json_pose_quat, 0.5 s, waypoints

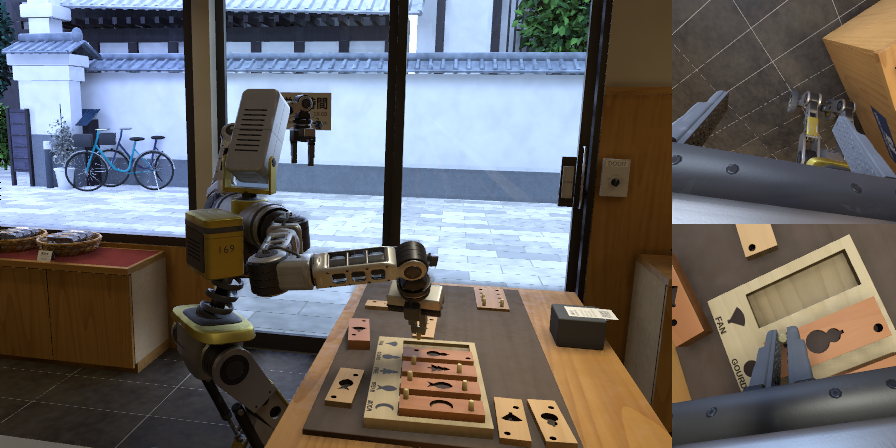R 168 -583 940, 42 32 -85, 60 -80 0, 9. L 432 377 1220, 0 0 -100, 0 -100 0, 110. Base. Camera -669 -1504 1403, 55 82 -19, 83 -55 2
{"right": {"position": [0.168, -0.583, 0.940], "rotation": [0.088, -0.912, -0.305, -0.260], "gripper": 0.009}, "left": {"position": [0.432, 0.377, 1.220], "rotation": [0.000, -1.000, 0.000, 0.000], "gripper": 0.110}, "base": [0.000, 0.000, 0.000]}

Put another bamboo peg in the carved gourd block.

{"right": {"position": [0.163, -0.584, 0.930], "rotation": [0.088, -0.911, -0.308, -0.260], "gripper": 0.000}}
